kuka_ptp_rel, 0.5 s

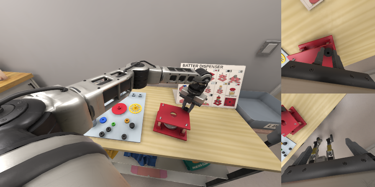R joints 116 48 -93 115 -67 97 -112, 365 -172 330, 0 0 -100, 0 -100 0, 110. L joints 83 12 -92 56 -94 84 35, 560 76 121, 0 0 -100, -17 -99 0, 26. Torso joints 467. Base. Head 39 39. Camera 106 54 532, 61 49 -63, 63 -78 0

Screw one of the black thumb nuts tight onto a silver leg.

L: PTP_REL {A1 0.40, A2 -0.11, A3 -0.90, A4 0.01, A5 0.51, A6 -0.47, A7 -59.36}
L: GRIP(15.3)
